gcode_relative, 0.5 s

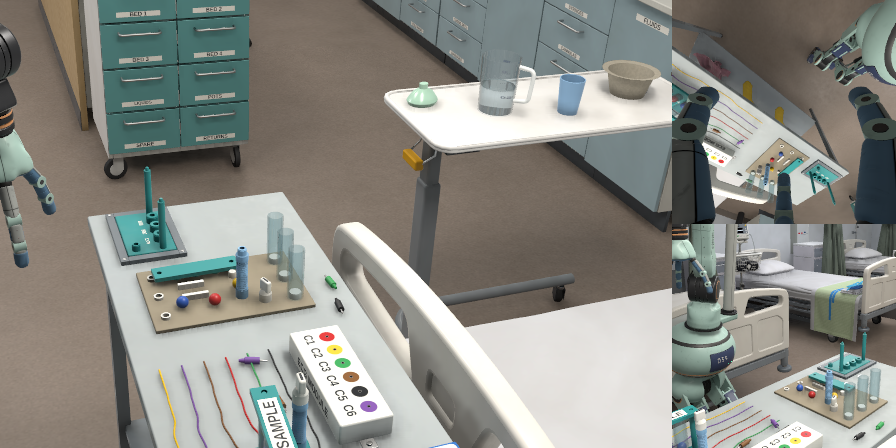R 238 -328 339, 1 0 -100, 0 100 0, 142, tips 0 -82 147, 71 41 147, -71 41 147. Base. Camera 24 -1526 1018, 46 74 -49, 86 -51 5

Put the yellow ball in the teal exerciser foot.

M100 (base) 109.1 -26.9 0.0
